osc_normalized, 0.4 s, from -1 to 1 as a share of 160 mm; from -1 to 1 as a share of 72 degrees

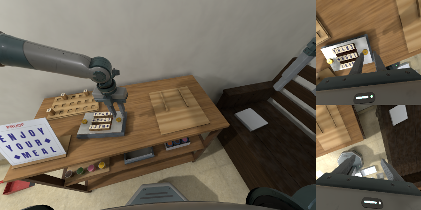R 389 -471 334, 0 0 -100, -29 -96 0, 100. L 499 168 98, 0 0 -100, -12 -99 0, 36. Base. Camera 132 -5 588, 65 -4 -76, -6 -100 0

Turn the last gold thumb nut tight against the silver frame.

[0.002, -0.004, -0.003, 0.000, 0.000, 0.000, -0.57, 0.005, -0.584, 0.363, 0.000, -0.002, 0.000, -0.24, 0.000, 0.000, 0.000]
